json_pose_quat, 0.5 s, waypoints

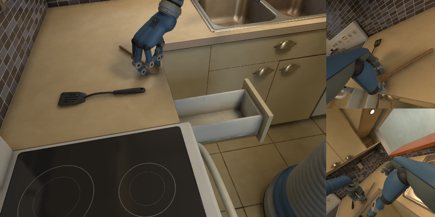R 730 -141 1151, 28 88 -38, 96 -24 15, 154, tips 26 -17 196, 37 167 199, 7 168 200, -22 168 194. L 923 263 941, 0 2 -100, -26 -97 -1, 42, tips 26 -38 198, 42 -105 199, 11 -107 199, -19 -65 106. Camera 360 912 1535, 44 -55 -71, -82 -57 -5
{"right": {"position": [0.730, -0.141, 1.151], "rotation": [0.291, -0.629, -0.543, -0.474], "gripper": 0.154, "thumb": [0.026, -0.017, 0.196], "index": [0.037, 0.167, 0.199], "middle": [0.007, 0.168, 0.200], "ring": [-0.022, 0.168, 0.194]}, "left": {"position": [0.923, 0.263, 0.941], "rotation": [0.008, -0.991, 0.131, 0.003], "gripper": 0.042, "thumb": [0.026, -0.038, 0.198], "index": [0.042, -0.105, 0.199], "middle": [0.011, -0.107, 0.199], "ring": [-0.019, -0.065, 0.106]}}

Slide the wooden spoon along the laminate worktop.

{"left": {"position": [0.921, 0.271, 0.938], "rotation": [0.009, -0.984, 0.180, 0.001], "gripper": 0.024, "thumb": [0.027, -0.045, 0.197], "index": [0.042, -0.103, 0.199], "middle": [0.011, -0.105, 0.198], "ring": [-0.019, -0.066, 0.098]}}
